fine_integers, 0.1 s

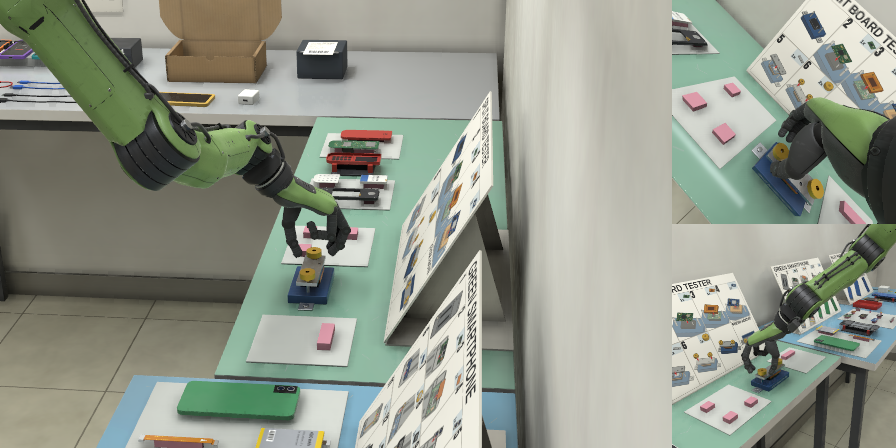R 372 -512 57, 1 -2 -100, 38 -92 2, 41, tips 15 19 124, 24 75 125, 6 75 125, -10 40 66. Base. Camera -1255 -899 869, 89 19 -42, 20 -98 -2
37198,-51242,5660,30599,6061,72,4130,1476,1862,12420,2393,7507,12499,635,7476,12523,-992,4012,6553,0,0,0

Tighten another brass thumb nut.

37122,-51199,5649,30596,6081,61,3207,1475,2303,12420,2393,7165,12499,635,7033,12523,-990,4012,6564,6,0,4
